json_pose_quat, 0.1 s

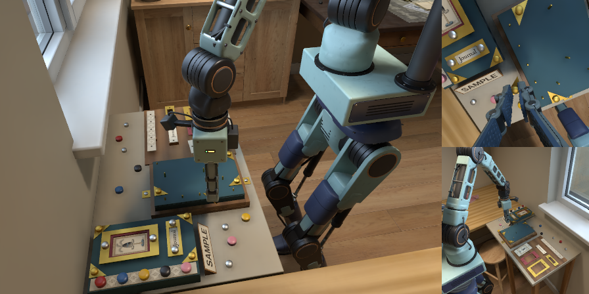R 425 241 91, -1 0 -100, -20 -98 1, 12. Base. Camera 509 729 632, -16 -75 -65, -98 21 0
{"arm": {"position": [0.425, 0.241, 0.091], "rotation": [0.002, 0.995, -0.102, -0.003], "gripper": 0.012}, "base": [0.000, 0.000, 0.000]}

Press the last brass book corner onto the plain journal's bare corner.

{"arm": {"position": [0.443, 0.216, 0.091], "rotation": [0.005, 1.000, 0.029, -0.003], "gripper": 0.000}}
